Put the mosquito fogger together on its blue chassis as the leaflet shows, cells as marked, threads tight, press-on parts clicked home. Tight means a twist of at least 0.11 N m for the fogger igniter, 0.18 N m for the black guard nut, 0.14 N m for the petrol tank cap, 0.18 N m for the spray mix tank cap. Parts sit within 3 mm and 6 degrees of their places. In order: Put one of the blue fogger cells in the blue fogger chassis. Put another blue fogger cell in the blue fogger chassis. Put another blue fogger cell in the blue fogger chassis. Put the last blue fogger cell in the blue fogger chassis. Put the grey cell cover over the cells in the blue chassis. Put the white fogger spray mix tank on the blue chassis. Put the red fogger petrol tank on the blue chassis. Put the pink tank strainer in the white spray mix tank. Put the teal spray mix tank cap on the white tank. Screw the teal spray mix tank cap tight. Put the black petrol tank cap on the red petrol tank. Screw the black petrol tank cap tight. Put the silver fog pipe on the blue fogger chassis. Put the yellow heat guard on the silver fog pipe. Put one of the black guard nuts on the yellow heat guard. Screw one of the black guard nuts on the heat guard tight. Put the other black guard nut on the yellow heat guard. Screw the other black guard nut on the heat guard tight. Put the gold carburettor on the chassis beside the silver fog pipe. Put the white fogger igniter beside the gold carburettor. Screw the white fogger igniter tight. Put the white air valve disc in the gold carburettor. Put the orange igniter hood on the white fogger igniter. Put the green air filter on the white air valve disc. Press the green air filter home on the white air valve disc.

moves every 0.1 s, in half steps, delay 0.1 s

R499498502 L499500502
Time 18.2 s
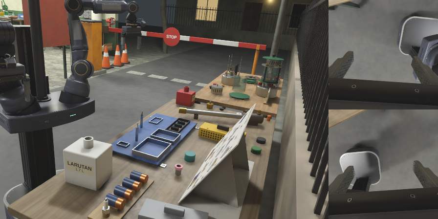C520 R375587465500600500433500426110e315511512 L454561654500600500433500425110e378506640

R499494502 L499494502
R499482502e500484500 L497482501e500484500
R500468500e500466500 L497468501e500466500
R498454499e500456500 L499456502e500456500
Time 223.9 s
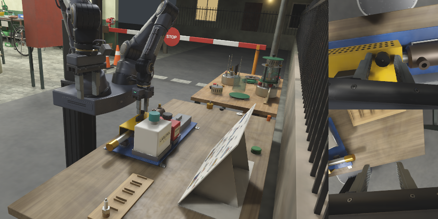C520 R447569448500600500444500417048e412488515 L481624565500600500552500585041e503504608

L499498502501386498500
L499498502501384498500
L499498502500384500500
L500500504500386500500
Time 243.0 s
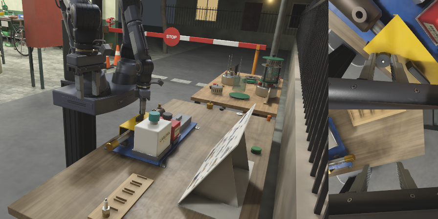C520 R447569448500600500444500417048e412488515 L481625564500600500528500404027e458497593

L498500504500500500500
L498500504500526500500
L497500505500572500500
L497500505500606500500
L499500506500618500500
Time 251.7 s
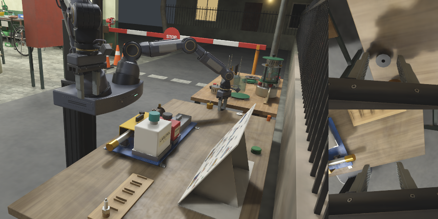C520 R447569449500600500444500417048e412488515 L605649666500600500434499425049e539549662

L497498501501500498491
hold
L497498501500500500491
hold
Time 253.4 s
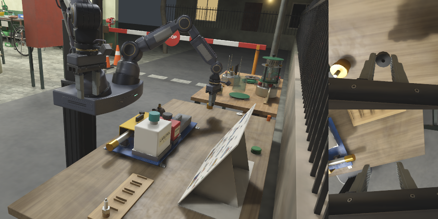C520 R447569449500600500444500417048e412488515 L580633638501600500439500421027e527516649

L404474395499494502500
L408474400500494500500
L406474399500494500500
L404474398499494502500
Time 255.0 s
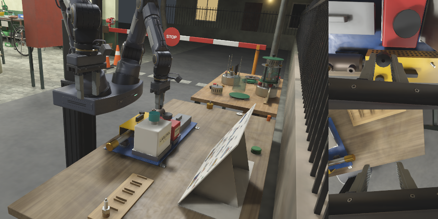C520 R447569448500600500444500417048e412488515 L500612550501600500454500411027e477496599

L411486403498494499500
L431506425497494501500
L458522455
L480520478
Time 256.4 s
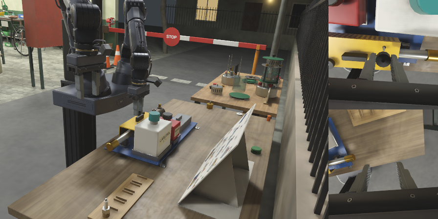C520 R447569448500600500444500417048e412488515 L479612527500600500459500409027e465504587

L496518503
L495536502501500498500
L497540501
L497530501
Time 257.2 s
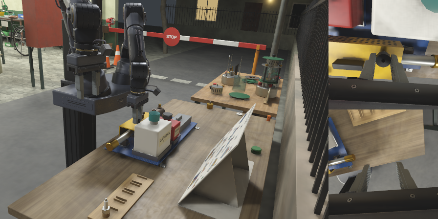C520 R447569448500600500444500417048e412488515 L479621527501600500459500409027e465509582

hold
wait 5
L496508503
L496516503500506500500
L496514503500544500500
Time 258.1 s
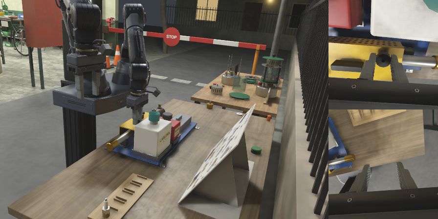C520 R447569448500600500444500417048e412488515 L479623527501600500459501409027e465509582

L496506503501586503500e531504501
L496502503501608503500
L496502503499612502500
L496502503500612500500
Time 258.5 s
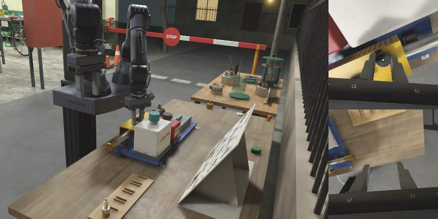C520 R447569448500600500444500417048e412488515 L479624527501600500414501449026e470510582

L496502503500612500500
L496502503501612503500
L496502503502614501500
L496500503500614500500
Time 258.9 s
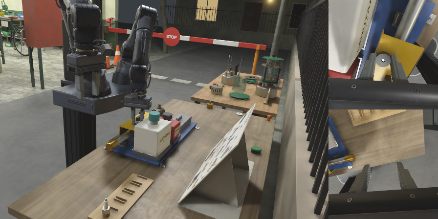C520 R447569448500600500444500417048e412488515 L479624527500600500404500527026e479511584

L496500503499612502500
L497500501499612502500
L497500501499610502500
L496500500501614503500
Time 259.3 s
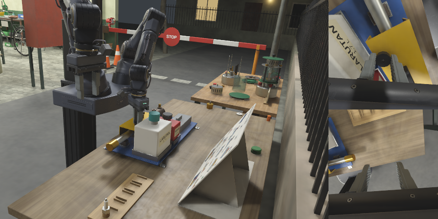C520 R447569448500600500444500417048e412488515 L479624527500600500445500583026e489514585

L495500502502614501500
L495500502499610502500
L495500502499612502500
L495500502499612502500
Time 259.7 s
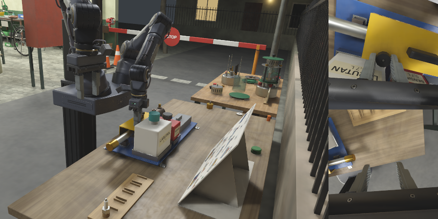C520 R447569448500600500444500417048e412488515 L479625527500600500532500595026e497518587

L495500502499614502500
L495500502499612502500
L495500502501612503500
L495500502501612503500
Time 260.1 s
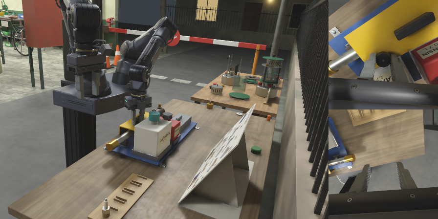C520 R447569448500600500444500417048e412488515 L479625527500600500591499541026e503523588

L495500502499604502500
L495500502499564502500
L495500502499524502500
hold
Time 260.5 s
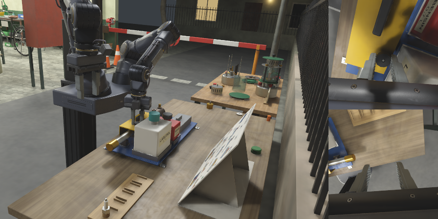C520 R447569448500600500444500417048e412488515 L479625527501600501599500483026e507528589

hold
L495500502499500502515
hold
hold
hold
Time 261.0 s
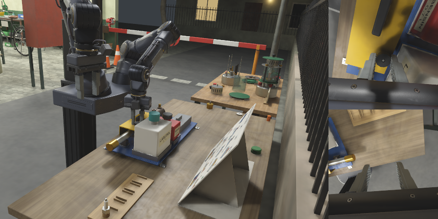C520 R447569448500600500444500417048e412488515 L479625527500600500598500482033e507528589

hold
hold
L501498503500476500500
L501496503500430500500
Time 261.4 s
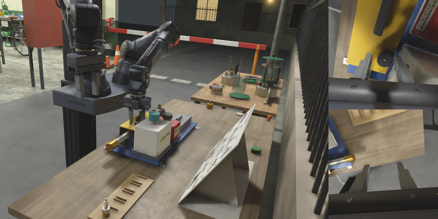C520 R447569448500600500444500417048e412488515 L478625527500600500599500484041e507528589

L501496503500396500500
L498498504500386500500
L498498504501384498500
L499498502501384498500
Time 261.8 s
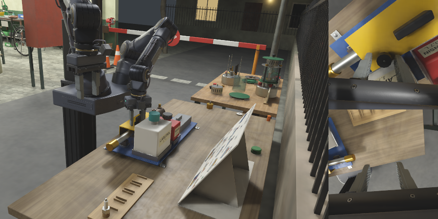C520 R447569448500600500444500417048e412488515 L479625527500600500584500555041e503524588

L499498502498386499500
L501498503498386499500
L498498504500384500500
L498498504500382500500
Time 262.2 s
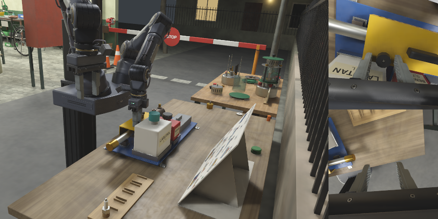C520 R447569448500600500444500417048e412488515 L479625527500600500515500599041e496518587

L499498502500384500500
L499498502500384500500
L499498502500386500500
L500498504500386500500
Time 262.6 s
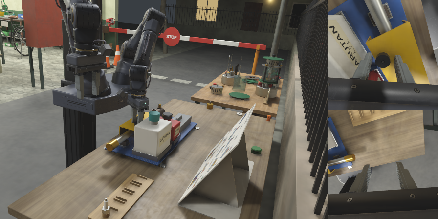C520 R447569448500600500444500417048e412488515 L479624527500600500443500582041e488514585

L500500504500386500500
L499500502500386500500
L499498502501386498500
L499498502500384500500
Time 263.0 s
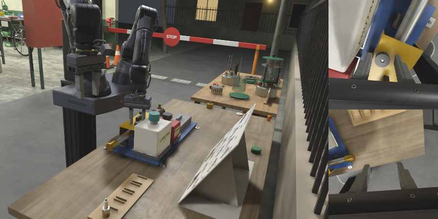C520 R447569448500600500444500417048e412488515 L479625527500600500401500512041e480511584

L499498502500386500500
L500498504500386500500
L498498504500384500500
L498500504500386500500
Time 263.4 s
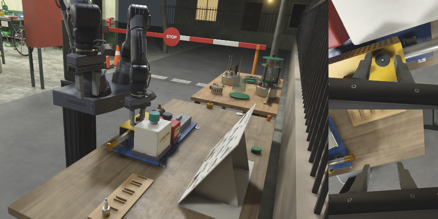C520 R447569448500600500444500417048e412488515 L479624527500600500434500425041e470510582

L499500502500386500500
L499498502500384500500
L499498502500384500500
L501498503501384498500
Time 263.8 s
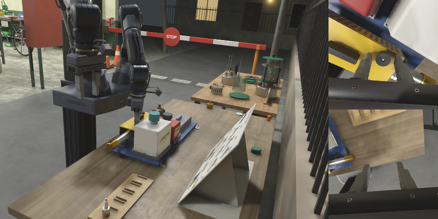C520 R447569448500600500444500417048e412488515 L478624527499600500512500401041e461511580

L501500503501384498500
L499498502498384499500
L498498504498386499500
L498498504500384500500
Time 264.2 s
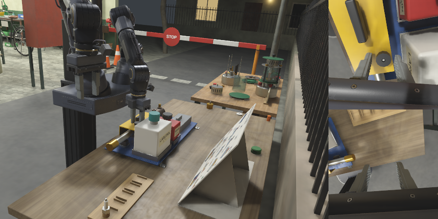C520 R447569448500600500444500417048e412488515 L479624527500600500583500444041e451513578

L498500504500386500500
L499500502501386498500e453528491
L499498502501408498491
L499498502498456499500
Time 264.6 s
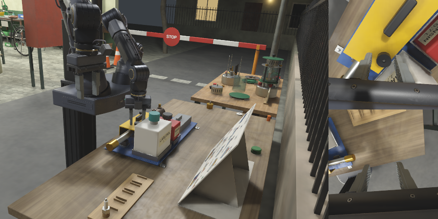C520 R447569448500600500444500417048e412488515 L478624527500600501597500523041e442518577

L501498503498488499500
L501498503500500500491
hold
L496500503500500500491
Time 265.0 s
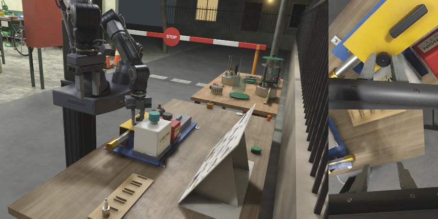C520 R447569448500600500444500417048e412488515 L479624527500600500594500534027e440519576

hold
hold
L496500503500526500500
L496500503500572500491
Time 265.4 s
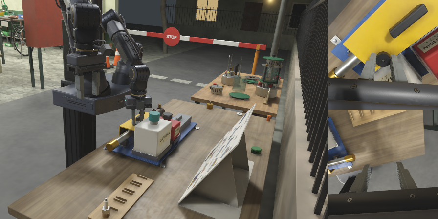C520 R447569448500600500444500417048e412488515 L479624527500600500594500534025e439519576

L496500503500604500500
L496500503500616500500
L496500503499618502500
L496500503501616503500
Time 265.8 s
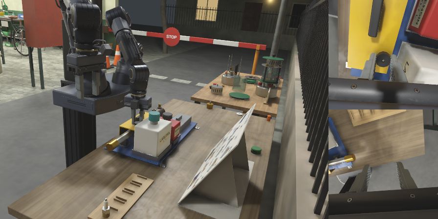C520 R447569448500600500444500417048e412488515 L479624527500600500592500461025e446515578

L496500503502616501500
L496500503500616500500
L496500503501616503500
L496500503501614503500e542496506
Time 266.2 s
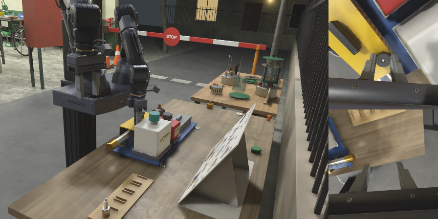C520 R447569448500600500444500417048e412488515 L479624527501600500532500405025e455512579

L496500503502618501500
L496500503502618501500
L496500503502618501500
L496500503502616501500
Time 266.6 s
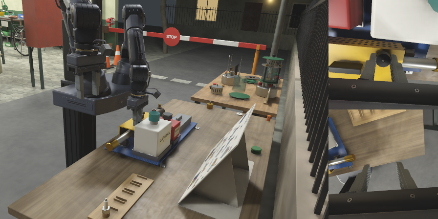C520 R447569448500600500444500417048e412488515 L479624527501600500451500413025e464510581

L496500503502616501500
L496500503502614501500
L496500503502616501500
L496500503502616501500
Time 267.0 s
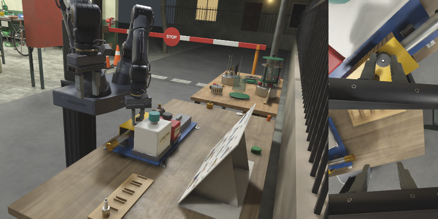C520 R447569448500600500444500417048e412488515 L479624527500600500402500479025e474511583

L496500503502616501500
L496500503502618501500
L496500503502614501500
L496500503502616501500
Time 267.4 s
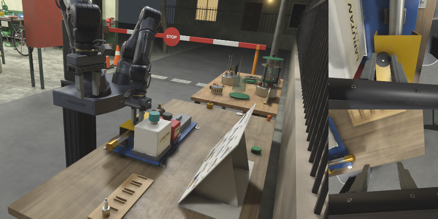C520 R447569448500600500444500417048e412488515 L479624527500600500413500550025e484513585

L496500503500616500500
L496500503499618502500
L496500503501616503500
L495500502502614501500
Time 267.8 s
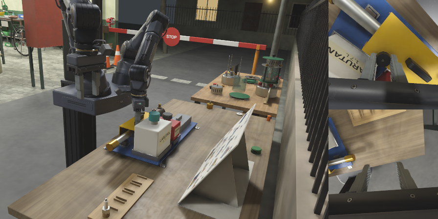C520 R447569448500600500444500417048e412488515 L479625527500600500481500598025e493516586

L495500502502618501500
L495500502501614503500
L495500502501616503500
L496500503502616501500
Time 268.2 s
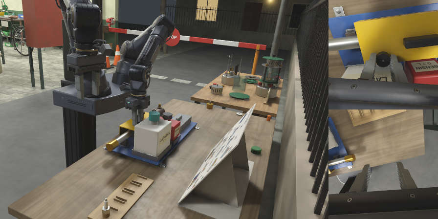C520 R447569448500600500444500417048e412488515 L479625527501600500568500573025e500521588

L495500502500614500500
L495500502501618503500
L495500502501592503500
L495500502500544500500
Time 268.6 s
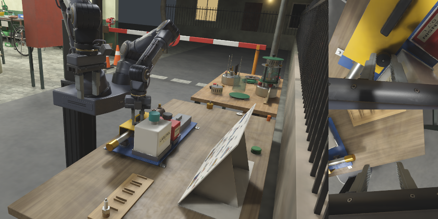C520 R447569448500600500444500417048e412488515 L479625527500600500600500499025e506526589

hold
hold
L495500502499500502516
hold
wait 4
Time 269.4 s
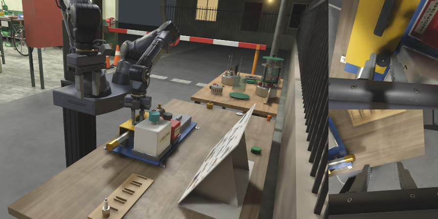C520 R447569448500600500444500417048e412488515 L479625527501600500599499488025e507528589

hold
hold
L501498503500492500500
L501498503500452500500
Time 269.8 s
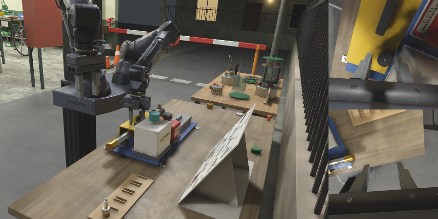C520 R447569448500600500444500417048e412488515 L478625527500600500599500488041e507528589

L501498503500410500500
L499498502500388500500
L499498502500384500500
L499498502500384500500
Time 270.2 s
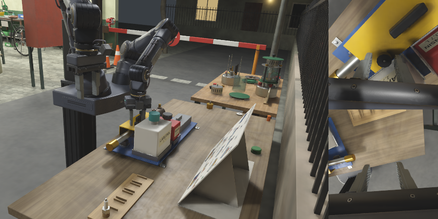C520 R447569448500600500444500417048e412488515 L478625527500600500591500541041e504524588

L500498504500382500500
L500498504501384498500
L499498502501384498500
L499500502500384500500
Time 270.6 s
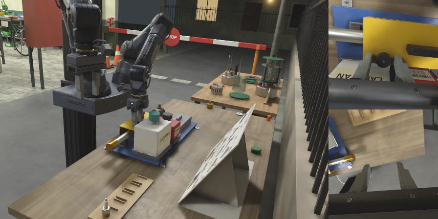C520 R447569448500600500444500417048e412488515 L479625527500600500529500596041e497519587

L499498502498384499500
L499498502500384500500
L498498504500386500500
L501498503500386500500
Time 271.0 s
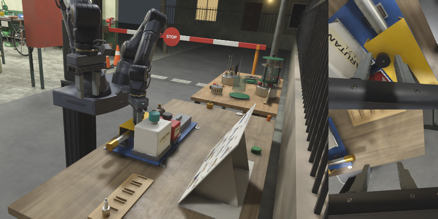C520 R447569448500600500444500417048e412488515 L478625527500600500447500585041e489515585

L498498504500386500500
L499498502500384500500
L498498504500386500500
L501498503500384500500
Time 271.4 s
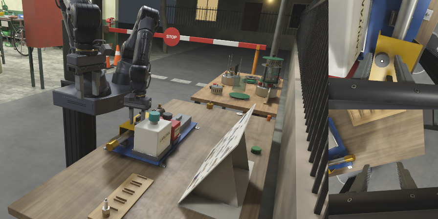C520 R447569448500600500444500417048e412488515 L478625527500600500404500527041e480512584

L499500502501382498500
L499500502501386498500
L498498504500386500500
L500498504500386500500
